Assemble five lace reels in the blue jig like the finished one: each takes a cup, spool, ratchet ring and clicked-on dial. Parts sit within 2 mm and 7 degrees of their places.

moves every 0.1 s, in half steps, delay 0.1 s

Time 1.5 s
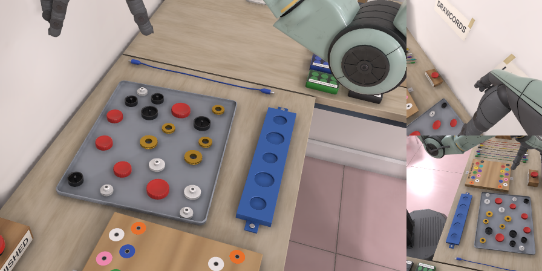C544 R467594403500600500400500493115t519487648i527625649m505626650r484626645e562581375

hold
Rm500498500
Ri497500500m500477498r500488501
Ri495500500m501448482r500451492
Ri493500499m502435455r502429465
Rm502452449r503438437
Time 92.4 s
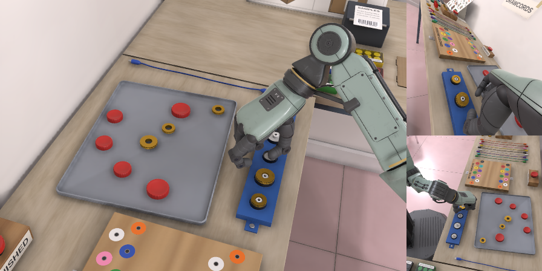C544 R536665406500600500410500457022t522528629i523585631m508553586r487550576e607641359

R463498585500498500500m500500503
R463498587500496500500r500499502
R465498585
R465500587502498500500
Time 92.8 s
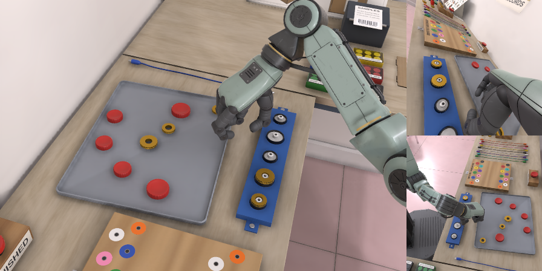C544 R528664425500600499411500455022t522528629i523585631m508553589r487548579e597636376

R465500585502496502500
R467504579502496502500
R470512569
R478518550502498500500
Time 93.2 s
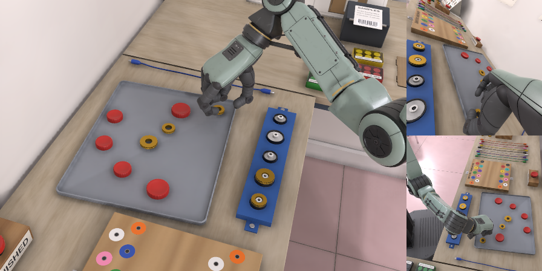C544 R520666443500600499412500453022t522528629i523585631m508553589r487548580e589627391

R487520531
R493516515
R498510504502500502500
hold
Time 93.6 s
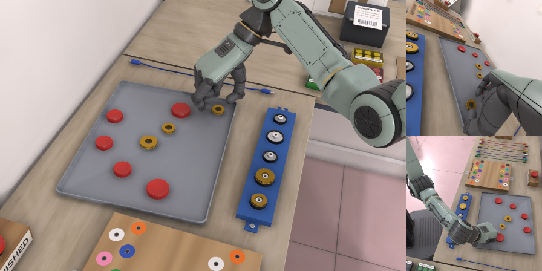C544 R518669448500600499412500452022t522528629i523585631m508553589r487548580e587625395

hold
R500500500
hold
Rt500502500i500498500
R500506500t500505500i500495500
R500512500i500495500
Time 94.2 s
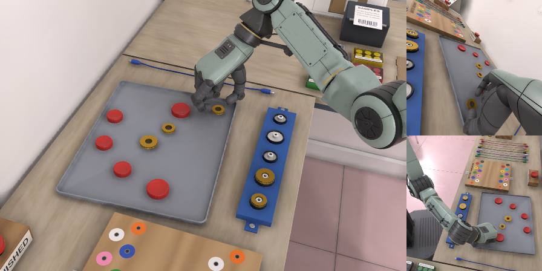C544 R518670448500600500412500452020t522528629i523584631m508553589r487548580e587625395

R500512500i501495500
R500508500t500502500i501495500
Ri501495500
Rt500502500i501495500
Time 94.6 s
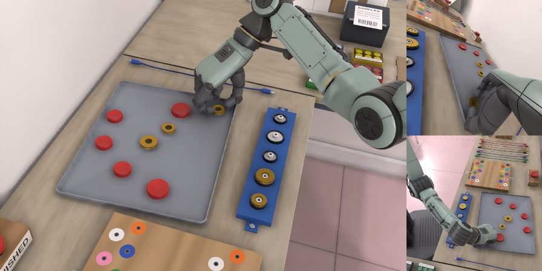C544 R518672448500600500412500452013t522533629i524577631m508553589r487548580e587625394

Rt500503500i500499500
Rt500501499i500498499
Rt500503498i500497498m500500497r500500497
Rm500500496r500500496
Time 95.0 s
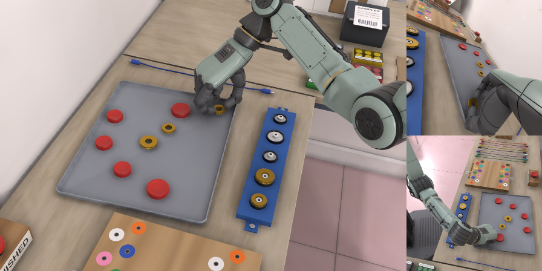C544 R518672448500600500412500452011t522534629i524576631m508553589r487548580e587625394

R500496500t501505498i501495498
R500492500i501494498m500500496r500500496
R500482498t500505498i501493498m500500496
R502474496t500506497i501492497r500500497
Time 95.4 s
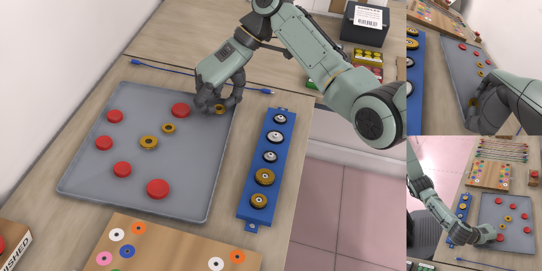C544 R519671448500600500412500452011t523534629i524576631m508553584r487548575e587625394

R509472487500504500500m500500496r500501497
R518472474500508500500
R530478457500510500500t500507497i502491496m500500496r500501497
R541488440500512500500
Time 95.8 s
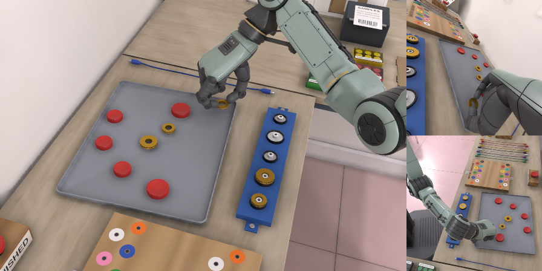C544 R521664443500600500410500456011t523534629i523576631m508553580r487549571e591629389

R550496429500512500500m500501497r500501497
R554500425498512498500
R554502423498512498500
R552502423498510498500r500501499
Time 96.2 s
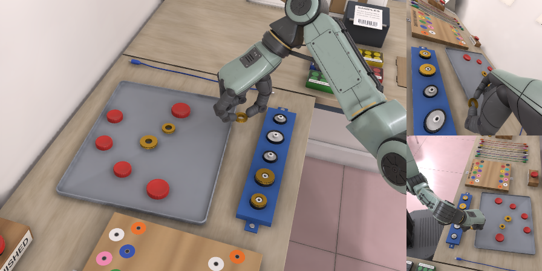C544 R532663428500600501406500465011t523534629i524575631m508554576r487550568e602638372

R548504430498510500500
R543506438500512500500
R532508455500510498500
R520510470498508498500
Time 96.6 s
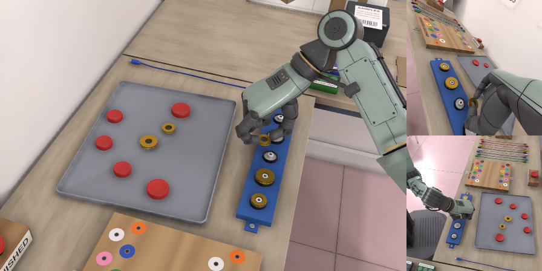C544 R543664413499600501404500473011t523534630i524575631m508554576r487551567e611641357

R509510487
R502506498
hold
hold
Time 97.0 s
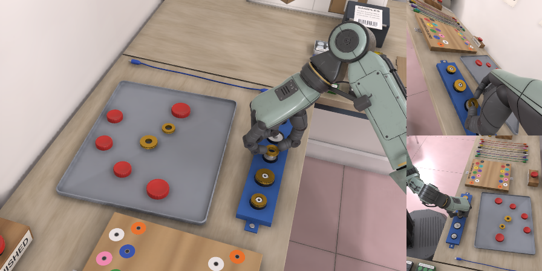C544 R544666410500600500403500476011t523534630i524575631m508554576r487551567e612642354

hold
R500502498
R500506498
R500508498
R500508498
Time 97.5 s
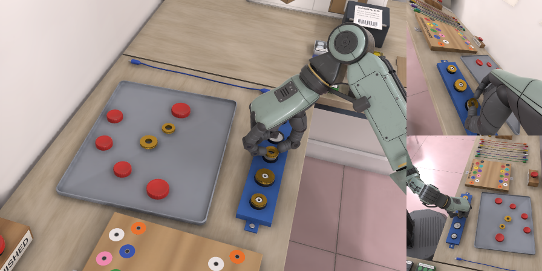C544 R544667410500600500403500475011t523534630i524575631m508554576r487551567e612642354

R500506500
R500504500
hold
hold
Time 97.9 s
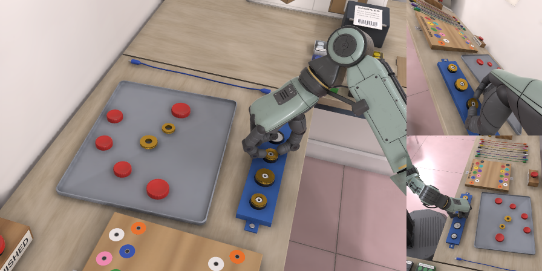C544 R544668410500600500403500475011t523534630i524575631m508554576r487551567e613642353

R500500500
hold
Rt500506497i501493497
Rt500502499i500498499
R500502500t500499500i500501500
hold
R500498500t500498500i500501500
R500492500t500497500i500504500m500499503r500499502
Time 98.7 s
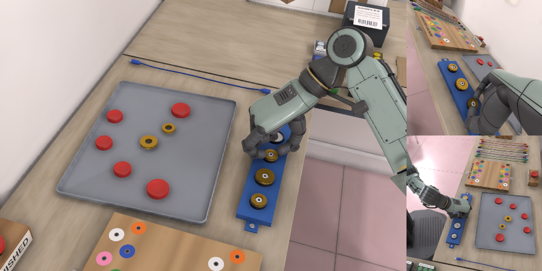C544 R544668410500600500403500475013t522533629i524576631m508554576r487551567e613642353

R496488500500502500500t500495499i499507499m500499507r500499506
R482486502t500492500i499509499m500498509r500498509
R466486505500502500500i499508499m500499508r500498508
R443490509500502500500t500497500i499505500m500500506r500499506
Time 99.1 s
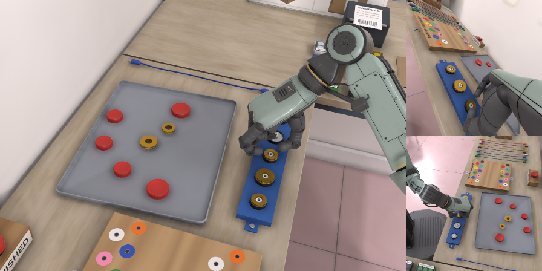C544 R542666410500600500403500476022t523526629i523584630m508552584r487549574e611642356

R419494511500504500500m500501504
R405496512500504500500r500500502
R397498515500504502500
R395500515500504502500r500500501
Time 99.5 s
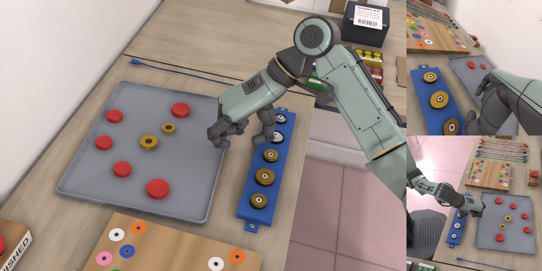C544 R523664413501600500402501479026t522525629i522587631m508553589r487549579e601639365

R395500513500504502500
R395498515
R397500515502504502500m500500501
R403506514
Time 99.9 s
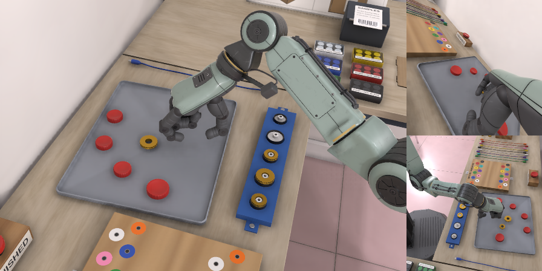C544 R500664416501600500402501481026t522525629i522587631m508553589r487549580e586634373

R415512511500504504500
R438516507500504504500
R462520505
R482518504502502502500
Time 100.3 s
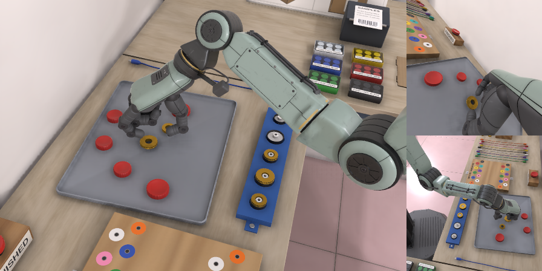C544 R483667418501600500401501484026t522525629i522587631m508553590r487549580e577629377

R494512503
hold
hold
hold
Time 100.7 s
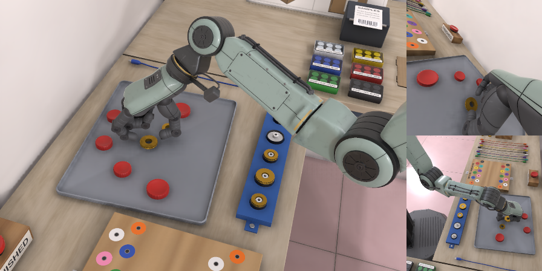C544 R481669419500600500401500484026t522525629i522587631m508553590r487549580e577629377

R500508500t500504500i500496500
R500514500t500505500i501495500
R500512498t500505500i501495500
R500506498i501495500
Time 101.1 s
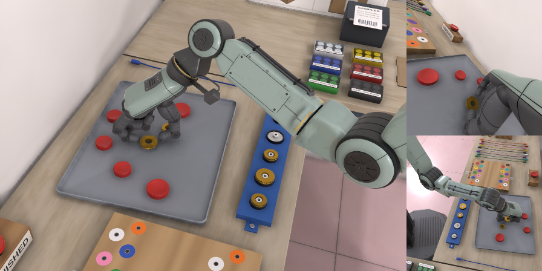C544 R481671419500600500401500484020t523529629i523584631m508553590r487549580e577629377

Ri500495500
R502500500t499502500i500495500
Rt500499499i500499499
Rt500502498i500497498m500500498r500500498
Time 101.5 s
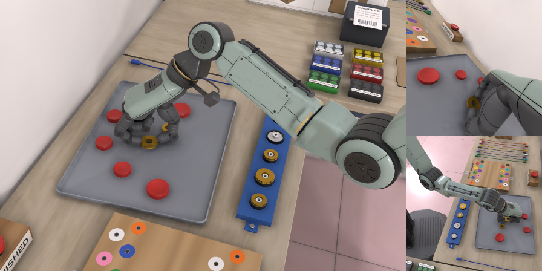C544 R482672419500600501401500484017t522530629i523580631m508553590r487549580e578629377

R500498500t501503498i501497498m500499496r500500496
R500492500t501506499i501495499
R500482500i501493498m500500496r500500496
R504474500t500506498i501492497m500500496r500500497
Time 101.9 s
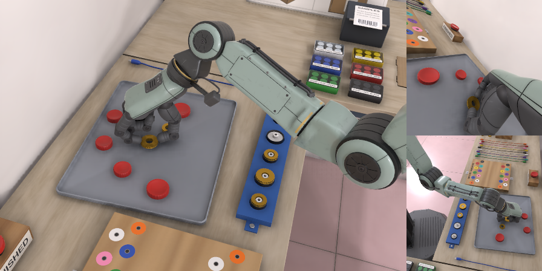C544 R482671419500600500401500484016t523531629i523580631m508552586r487549576e577629377

R514470503t500507497i501491497m500500496r500500497
R530472503t500508497m500500496r500501497
R553480506
R573488508m500500496r500501497
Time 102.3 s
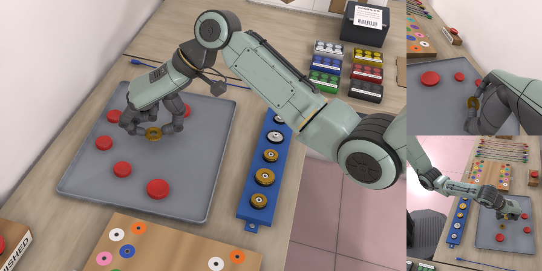C544 R487665419500600501401500484016t523531629i523580631m508552581r487549572e581631376

R587494507498500500500
R593498508m500500497r500501497
R595500510
R593500508i502491496m500501498r500501498
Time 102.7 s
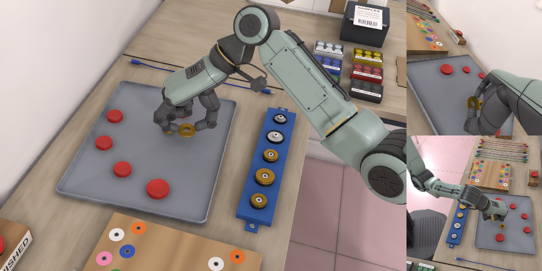C544 R506663421499600500401499485016t523531629i523580631m508552578r487550569e593636372

R593502508
R595502510
R595500510
R593500510
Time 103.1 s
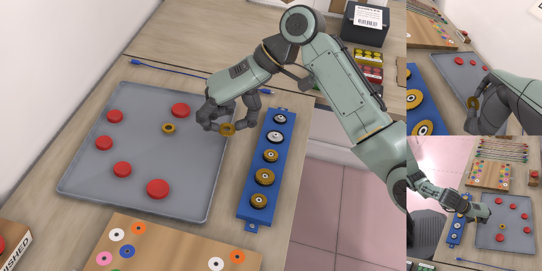C544 R527663423499600500401499485017t522531629i523580631m508553576r487551568e603639367

R587504509
R577506507
R555508505
R535510505
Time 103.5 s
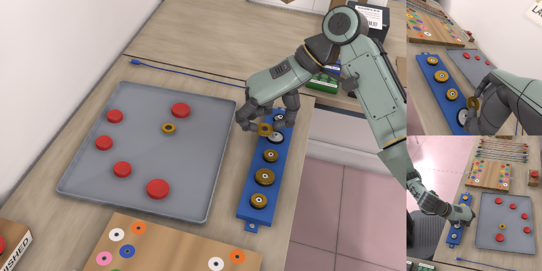C544 R545664425499600500401499485017t522531629i523580631m508553576r487551567e609641362

R518508502
R506506501
hold
hold
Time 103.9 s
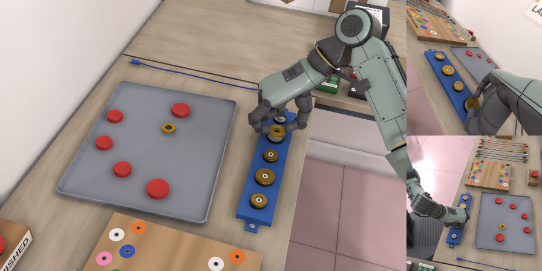C544 R549666425499600500401499484017t522531629i523580631m508553576r487551567e610641362

hold
R500502498
R500504498
R500506500
R500508500
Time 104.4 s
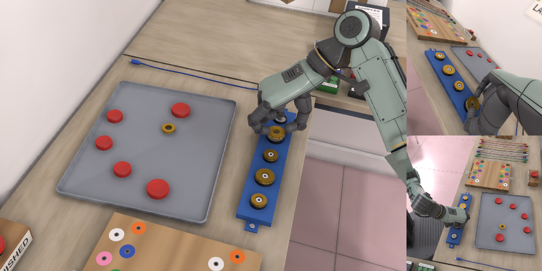C544 R549666425500600500401500484017t522531629i523580631m508553576r487551567e610641362

R500508500
hold
hold
hold
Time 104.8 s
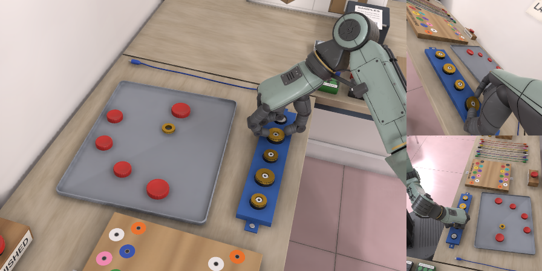C544 R549668425500600500401500484017t522531629i523580631m508553576r487551567e610641361

R500502500t500504498i500495498
Rt499500500i500499500
Rt500499500i500501500
hold
R500494498t500498500i500502500
